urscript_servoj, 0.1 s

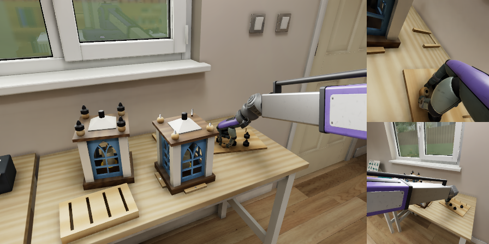R joints 15 69 257 37 -49 -67, 803 -100 26, 0 1 -100, 84 54 0, 4, tips 15 30 122, 16 63 122, 6 35 84, -9 31 76, -18 32 68. Torso joints 708. Base. Camera 84 392 550, 82 -35 -44, -39 -92 1
servoj([0.2558, 1.2089, 0.257, 0.6437, -0.8489, -1.1761])
rq_move(244)
set_thumb([0.015, 0.030, 0.122])
set_index([0.016, 0.063, 0.122])
set_middle([0.006, 0.035, 0.084])
set_ring([-0.009, 0.031, 0.076])
set_little([-0.018, 0.032, 0.068])
set_torso([0.708])
set_base([0.000, 0.000, 0.0000])

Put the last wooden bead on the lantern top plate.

servoj([0.2564, 1.2135, 0.256, 0.6415, -0.8530, -1.1730])
rq_move(255)
set_thumb([0.016, 0.042, 0.118])
set_index([0.018, 0.050, 0.119])
set_middle([0.006, 0.033, 0.080])
set_ring([-0.009, 0.030, 0.072])
set_little([-0.016, 0.032, 0.064])
set_base([0.000, 0.000, 0.0001])
